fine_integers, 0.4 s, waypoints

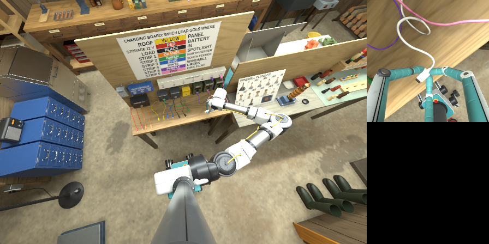R 480 -365 52, 11 4 -99, -94 -31 -12, 11, tips 0 -16 199, 7 6 197, -7 8 198. Base. Camera 37 -25 1048, 37 -8 -93, -24 -97 -1
48035,-36531,5223,-24639,17812,-1066,1130,0,-1618,19919,657,635,19704,-726,805,19769,0,0,0

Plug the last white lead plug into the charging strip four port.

48487,-35709,10911,-15580,26606,-1182,0,0,-642,19634,171,80,19473,-214,152,19543,0,57,1
